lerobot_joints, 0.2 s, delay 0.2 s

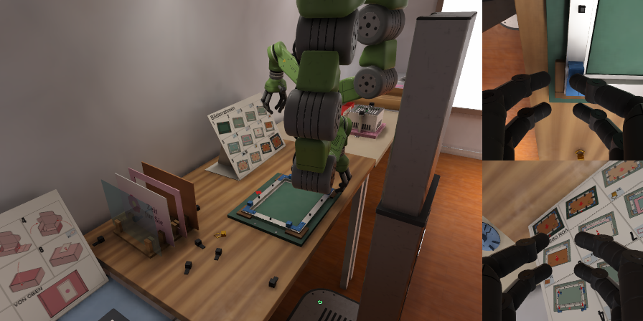R joints 15 -6 58 68 117 146 50, 517 -333 235, 12 -11 -99, 58 81 -1, 24, tips 18 -20 147, 18 20 147, -18 20 146, -18 -20 146. L joints -79 -31 37 92 148 105 48, 138 -124 57, 2 -21 -98, 100 3 2, 17, tips 18 14 143, 18 -20 146, -18 -20 147, -18 19 147. Torso joints 835. Base. Camera -189 880 668, 54 -72 -44, -81 -58 -3
{"right_j1.pos": 15.0, "right_j2.pos": -5.8, "right_j3.pos": 58.2, "right_j4.pos": 68.0, "right_j5.pos": 117.1, "right_j6.pos": 146.0, "right_j7.pos": 50.1, "right_grip.pos": 19, "right_thumb_x.pos": 18.2, "right_thumb_y.pos": -20.3, "right_thumb_z.pos": 146.7, "right_index_x.pos": 18.4, "right_index_y.pos": 20.0, "right_index_z.pos": 146.9, "right_middle_x.pos": -18.4, "right_middle_y.pos": 19.7, "right_middle_z.pos": 146.5, "right_ring_x.pos": -18.4, "right_ring_y.pos": -19.7, "right_ring_z.pos": 146.4, "left_j1.pos": -79.2, "left_j2.pos": -31.0, "left_j3.pos": 37.3, "left_j4.pos": 92.1, "left_j5.pos": 148.0, "left_j6.pos": 104.6, "left_j7.pos": 47.8, "left_grip.pos": 14, "left_thumb_x.pos": 18.2, "left_thumb_y.pos": 13.7, "left_thumb_z.pos": 142.6, "left_index_x.pos": 18.4, "left_index_y.pos": -19.8, "left_index_z.pos": 146.3, "left_middle_x.pos": -18.4, "left_middle_y.pos": -19.6, "left_middle_z.pos": 146.7, "left_ring_x.pos": -18.4, "left_ring_y.pos": 19.4, "left_ring_z.pos": 146.5, "t1.pos": 834.8, "forward.pos": 0.0, "left.pos": 0.0, "turn_left.pos": 0.0}

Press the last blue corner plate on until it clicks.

{"right_j1.pos": 14.9, "right_j2.pos": -5.8, "right_j3.pos": 58.5, "right_j4.pos": 67.8, "right_j5.pos": 116.8, "right_j6.pos": 146.2, "right_j7.pos": 49.9, "right_grip.pos": 19, "right_thumb_x.pos": 18.2, "right_thumb_y.pos": -20.8, "right_thumb_z.pos": 146.8, "right_index_x.pos": 18.4, "right_index_y.pos": 20.6, "right_index_z.pos": 146.6, "right_middle_x.pos": -18.4, "right_middle_y.pos": 19.4, "right_middle_z.pos": 146.5, "right_ring_x.pos": -18.4, "right_ring_y.pos": -19.2, "right_ring_z.pos": 146.5, "left_j1.pos": -78.4, "left_j2.pos": -32.2, "left_j3.pos": 38.2, "left_j4.pos": 93.6, "left_j5.pos": 147.6, "left_j6.pos": 106.0, "left_j7.pos": 46.8, "left_grip.pos": 28, "left_thumb_x.pos": 19.2, "left_thumb_y.pos": 31.6, "left_thumb_z.pos": 150.5, "left_index_x.pos": 18.4, "left_index_y.pos": -19.9, "left_index_z.pos": 146.2, "left_middle_x.pos": -18.4, "left_middle_y.pos": -20.0, "left_middle_z.pos": 146.8, "left_ring_x.pos": -18.4, "left_ring_y.pos": 19.8, "left_ring_z.pos": 146.6, "t1.pos": 833.8, "forward.pos": 0.1, "left.pos": 0.0, "turn_left.pos": 0.0}
